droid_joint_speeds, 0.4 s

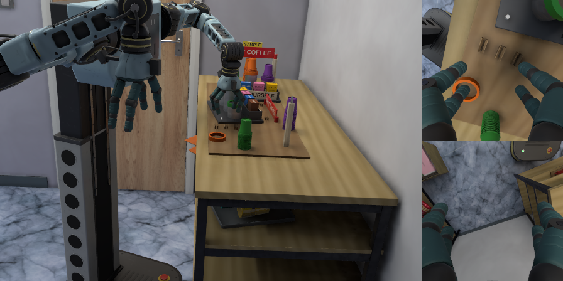R joints -48 80 75 124 99 -115 -63, 319 -411 309, 0 0 -100, 0 100 0, 112, tips 19 -66 131, 19 66 131, -19 66 131, -19 -66 131. L joints 74 94 -97 138 -107 77 89, 288 329 98, -4 4 -100, 73 68 -1, 65, tips 19 41 131, 19 -41 131, -19 -41 131, -19 41 131. Torso joints 777. Base. Camera 750 -1176 619, -30 87 -39, 94 35 6

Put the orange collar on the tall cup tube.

[0.00, -0.01, 0.00, 0.01, 0.00, 0.00, 0.00, 0.00, 0.000, 0.000, 0.000, 0.000, 0.000, 0.000, 0.000, 0.000, 0.000, 0.000, 0.000, 0.000, -0.06, -0.75, -0.15, -0.10, -0.18, 0.06, 1.06, 0.41, 0.000, 0.000, 0.000, 0.000, 0.000, 0.000, 0.000, 0.000, 0.000, 0.000, 0.000, 0.000, 0.003, 0.000, 0.000, 0.000]
